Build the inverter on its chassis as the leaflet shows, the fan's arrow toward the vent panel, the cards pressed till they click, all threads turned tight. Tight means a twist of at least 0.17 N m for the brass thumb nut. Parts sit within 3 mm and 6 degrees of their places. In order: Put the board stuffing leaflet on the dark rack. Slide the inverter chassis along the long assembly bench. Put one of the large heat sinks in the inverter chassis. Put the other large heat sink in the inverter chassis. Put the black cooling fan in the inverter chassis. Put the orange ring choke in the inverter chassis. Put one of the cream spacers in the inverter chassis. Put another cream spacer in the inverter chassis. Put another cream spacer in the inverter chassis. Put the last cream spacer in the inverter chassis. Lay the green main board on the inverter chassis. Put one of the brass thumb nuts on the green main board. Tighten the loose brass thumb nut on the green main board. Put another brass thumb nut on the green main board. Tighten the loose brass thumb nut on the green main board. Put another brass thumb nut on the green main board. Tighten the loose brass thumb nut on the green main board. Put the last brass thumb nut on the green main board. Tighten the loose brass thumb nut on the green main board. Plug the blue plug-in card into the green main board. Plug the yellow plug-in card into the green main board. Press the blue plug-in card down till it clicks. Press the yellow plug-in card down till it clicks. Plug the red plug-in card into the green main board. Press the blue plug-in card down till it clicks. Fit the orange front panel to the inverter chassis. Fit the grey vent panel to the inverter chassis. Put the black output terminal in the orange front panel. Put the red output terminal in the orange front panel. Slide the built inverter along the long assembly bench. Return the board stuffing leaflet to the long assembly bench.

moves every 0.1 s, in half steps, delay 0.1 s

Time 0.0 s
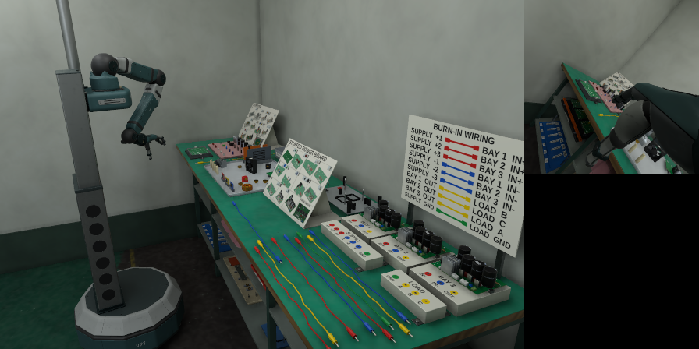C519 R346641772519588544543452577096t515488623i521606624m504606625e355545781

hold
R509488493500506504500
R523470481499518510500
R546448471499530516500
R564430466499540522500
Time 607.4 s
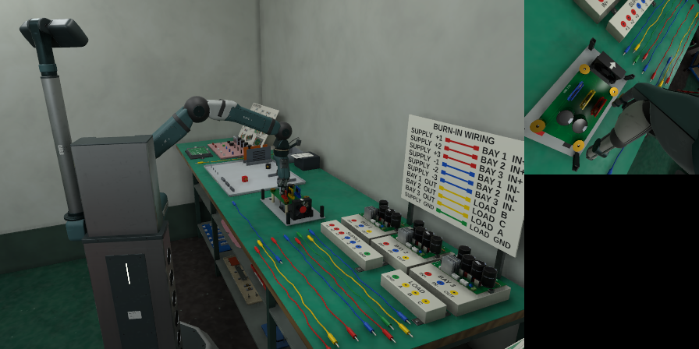C519 R512647647478580556515560421065t516491624i516599626m506544574e435560614

hold
hold
R504480502502492496500t499508501i499491501
R510462503505480492500t500511501i500487501
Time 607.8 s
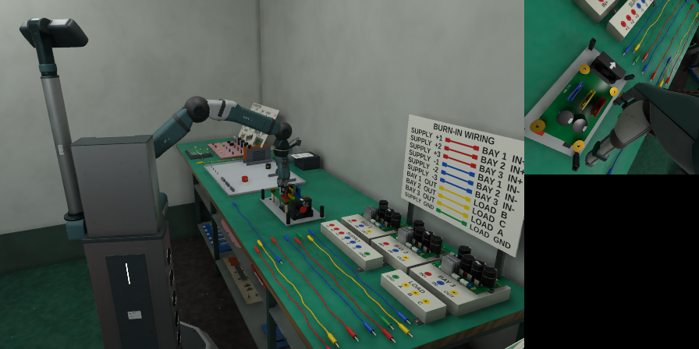C519 R512647647478580556515560421070t516488623i516603625m506544574e435560614

R518466503507464486500t500515501i500489500
R524484506507452480500t500512500
R526494506506444476500t500512500i500493499
R526496508504442474500t500513500i500489500
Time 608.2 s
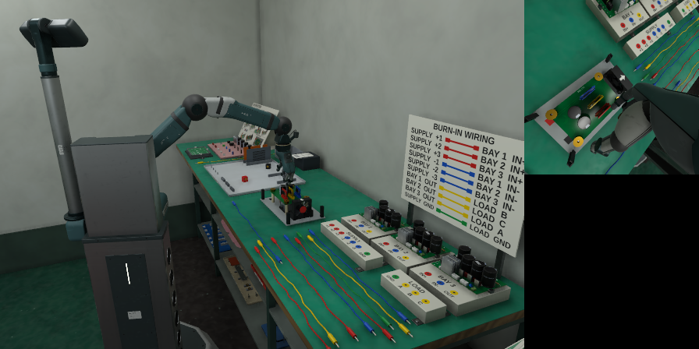C519 R516641648471580552543560432047t515504624i515590625m506544574e434558613

R526498508502442472500t500512500i500488500
R526498508500444472500t500511500i500488500
R524498508496444472500t500509500i500488500
R523498510494444472500t500508500i500488500
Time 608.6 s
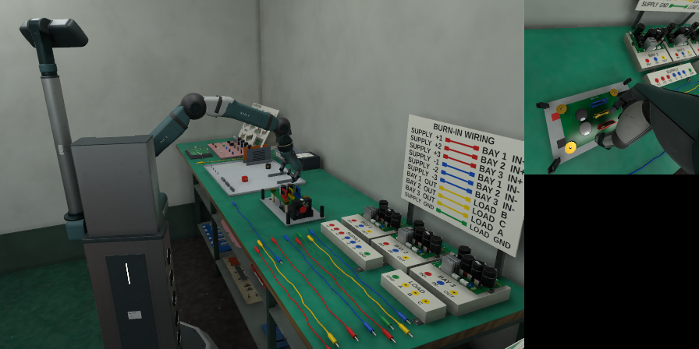C519 R521641649468586539577548458026t515518625i515575626m506544574e432557613

R523498510492444471500t500509500i500489500
R521500509490446469500t500509500i500494500
R521498509488446469500t500504499i500495499
R521498509486448469500t501518494i503480493m500500497
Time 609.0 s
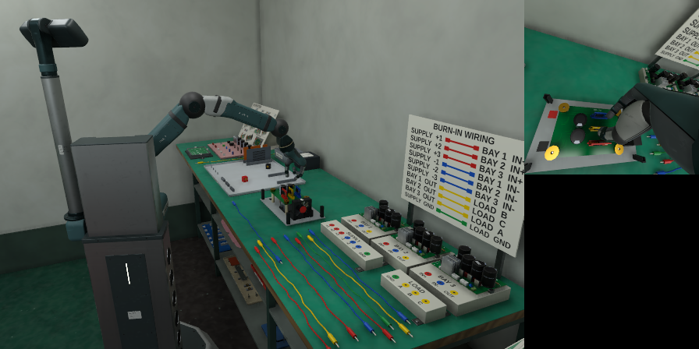C519 R527641650477596518597524496010t515529624i516563626m506544574e431555613

R519500509484450469500t500504499i500494499m500500499
R517504509482452469500t501513496i502488496m500500498
R513520509482458473500t499494503i498511504m500500502
R512538507485468477500
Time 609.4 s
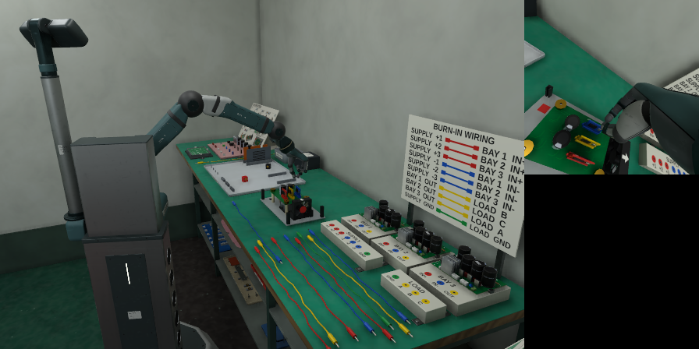C519 R532642651495600501596505528000t516539622i517552623m506544573e430555613

R508542505491482487500i498510503
R504532502496492494500
R500516500
Rt500499500
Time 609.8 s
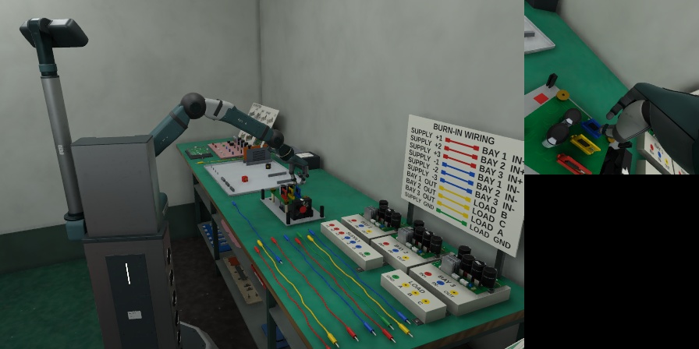C519 R533649651501600496593500537006t515532624i515562626m506544575e432557614

R500500500
hold
hold
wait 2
R498514500
